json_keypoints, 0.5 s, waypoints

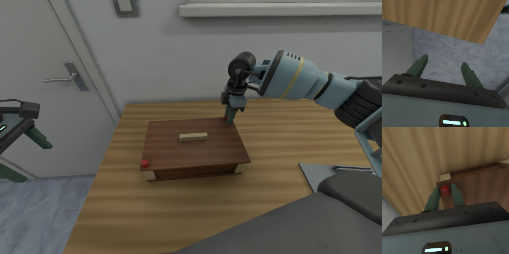R 548 -307 108, 0 1 -100, -97 22 1, 29. L 475 284 192, -1 0 -100, -97 23 1, 81. Base. Head -18 45. Camera 185 -25 487, 67 -22 -71, -31 -95 0
{"right": {"points": [548.2, -308.2, 228.2, 571.6, -312.8, 108.0, 523.9, -301.8, 108.3]}, "left": {"points": [476.2, 283.1, 312.0, 426.1, 295.3, 192.4, 524.4, 272.1, 191.5]}, "base": [0.0, 0.0, 0.000], "head": [-0.315, 0.788]}

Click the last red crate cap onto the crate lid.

{"right": {"points": [549.0, -309.0, 253.5, 572.5, -313.7, 133.4, 524.7, -302.7, 133.6]}, "left": {"points": [476.4, 283.0, 311.4, 426.2, 295.2, 191.9, 524.5, 272.0, 190.9]}, "base": [-0.2, 0.0, 0.000]}
